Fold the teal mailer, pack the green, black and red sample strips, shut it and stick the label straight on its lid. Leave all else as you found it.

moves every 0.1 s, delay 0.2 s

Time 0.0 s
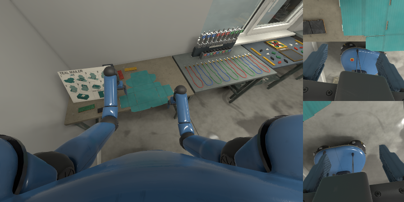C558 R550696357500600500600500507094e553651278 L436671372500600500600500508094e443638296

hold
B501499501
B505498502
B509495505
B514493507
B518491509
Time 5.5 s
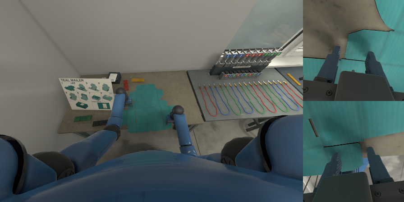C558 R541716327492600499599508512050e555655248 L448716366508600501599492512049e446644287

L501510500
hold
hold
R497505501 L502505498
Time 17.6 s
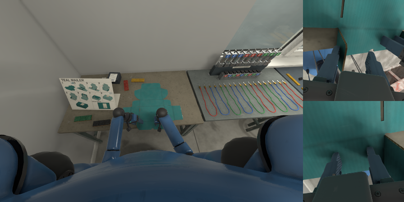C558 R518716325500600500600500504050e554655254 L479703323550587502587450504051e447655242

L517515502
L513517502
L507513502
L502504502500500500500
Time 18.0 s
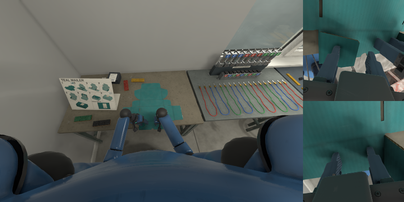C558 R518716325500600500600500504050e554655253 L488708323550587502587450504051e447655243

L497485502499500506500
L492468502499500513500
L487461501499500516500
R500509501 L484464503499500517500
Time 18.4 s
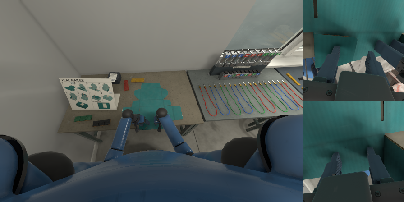C558 R518716325500600500600500504050e554655253 L489708323546589502589454504050e447655244

R500495504 L488480516499500516500
R499481511 L494496529499500515500
R498481526 L497503534499500514500
R500492538 L498504533500500513500
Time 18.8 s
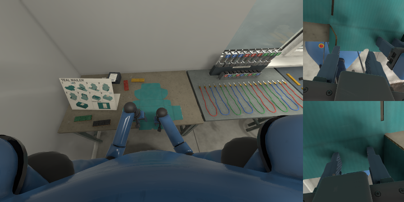C558 R518715325500600500600500504050e553655254 L484694326523597501597477504050e449655250

R508498542500500501500 L499506533501500511500
R515499541 L501509534502500508500
R521500540500500502500 L502512536504500504500
R525501539500500502500 L503514537505500501500
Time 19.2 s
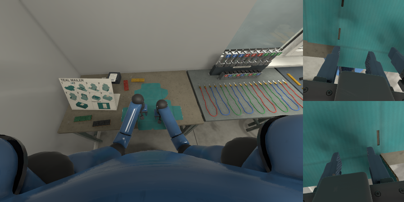C558 R519710339499600500600501505050e549654265 L483696340504600501600496505050e455652265

R526501538501500502500 L503515537505500500500
R525501538501500502500 L503515537505500500500
R525501538500500502500 L504515537506500500500
R525500538500500502500 L504515537506500500500
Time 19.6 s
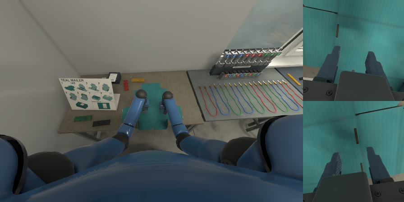C558 R531711359496600500600504505050e549649282 L484703358500600507600500504050e459646280

R525500538 L504515538506500500500
R524500535501500501500 L503514535505500500500
R515500521500500501500 L501509521504500500500
R505500506
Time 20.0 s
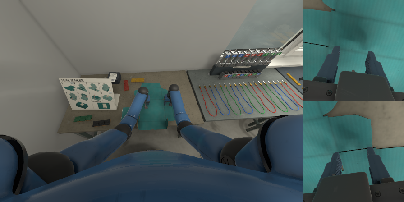C558 R541711374493600499600507505050e551644295 L486709373499599514600500504050e462641289

L500499500
R499498499
R499500499 L500501499
R499508500 L500510499
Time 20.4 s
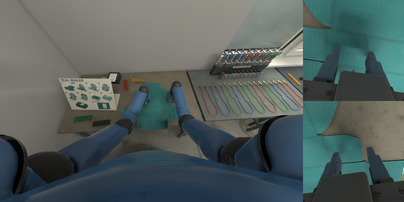C558 R545711379492600499600508505050e552640301 L486711378499598517600500504050e463638293

R499515500 L501518499500499500500
R499514500 L501517499
R499509499 L500512499
R497504499 L499512499
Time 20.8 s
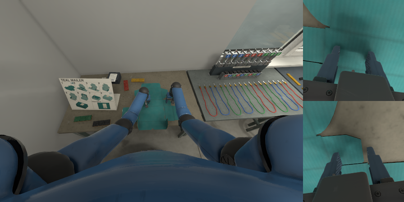C558 R544714379492600499600508505050e552640301 L486715378499598517600500505050e463638294

R494503500
R492502502
R491501502
R493497502500500501500
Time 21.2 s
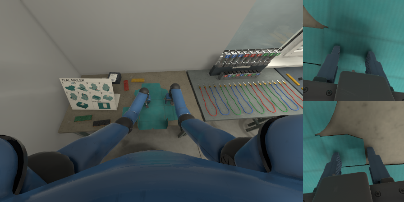C558 R543716380493600500600507505051e552640303 L486716380499598518600500505050e464637297

R493491502
R492487502
R491486502
R489487502
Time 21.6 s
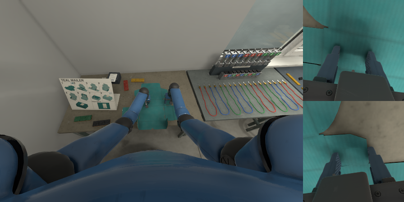C558 R541714380493600500600507504053e550640302 L486716379499598518600500505050e463637296

R490489502
R498499502500499504507
R508510502500499507500
R510519503499500509500
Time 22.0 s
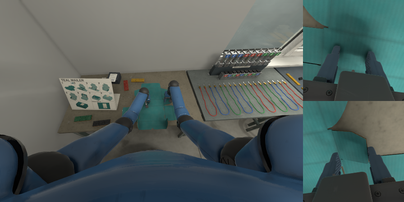C558 R539707380494600500600506504052e550641301 L486716380499598518600500505050e463637296

R507521503499500509500
R500513502500500506500
R495503501500500504500
R492495502500500508500
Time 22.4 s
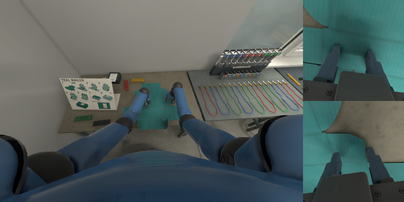C558 R543714380482598499598518505050e554640303 L486715379499598518600500505050e463637296

R492490502499500513500
R489487501499500515500
R485486501499500515500
R481487501499500512500
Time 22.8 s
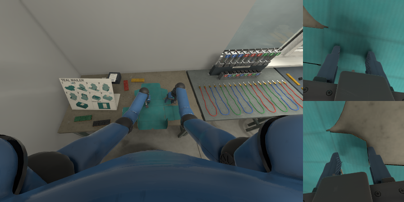C558 R541712380470595499595530504052e556640303 L486716379499598518600500505050e463637296

R479486501499499508500
R478489501499499506500
R477492501499500505500
R474498501500500503500
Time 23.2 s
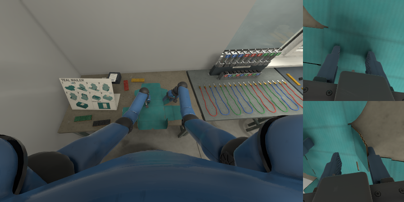C558 R533705379454589498589546505051e557640302 L486716379499598518600500505050e463637296

R472504501
R476509501
R479513500
R483517501
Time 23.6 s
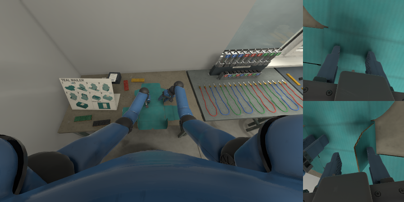C558 R523703379451587498587549505050e553641302 L486715379499598518600500505050e463637296

R487518502
R493513502
R499505502
R504487502500500494500
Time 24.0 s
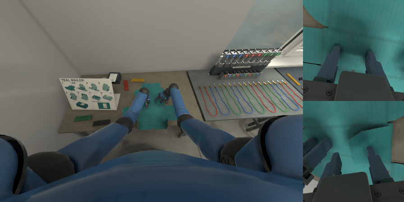C558 R515709378451587498587550505050e550640303 L486716379499598518600500505050e463637296

R508469502500500487500
R512461502500500483500
R515465503501500482500 L499509498
R507482504504501484500 L497496498499500499500
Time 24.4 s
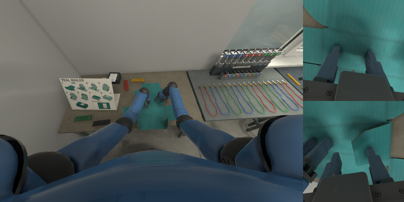C558 R516703378459591498591541505050e549641301 L486716379499598518600500505050e463637296

R497499504507501487500 L492483498498500499500
R493506502508501488500 L479482499497500498500
R492507501509501488500 L467491496495500497500
R492512500508501490500 L460499494493500497500
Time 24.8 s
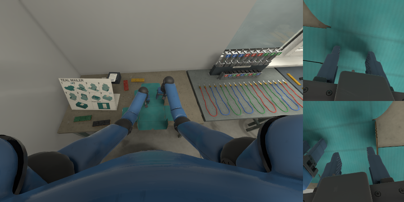C558 R519695378482598504598518505050e545642297 L484712377500599516600499505050e462638292

R494519501506501492500 L458502495493501497500
R497531501503501495500 L458503497493501496500
R499538501501500498500 L462503497493500496500
R501525500 L477501498495500498500
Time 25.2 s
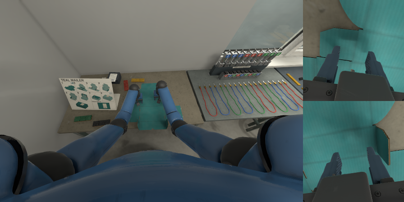C558 R516700380497599516600502505050e541644294 L468710376505600507600495505050e455639294

R501507499
L500499499
R500500499
hold
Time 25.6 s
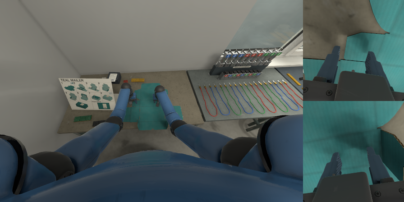C558 R516711379499599517600500505050e541643293 L458711375509600500600491505050e449638296

hold
hold
hold
hold
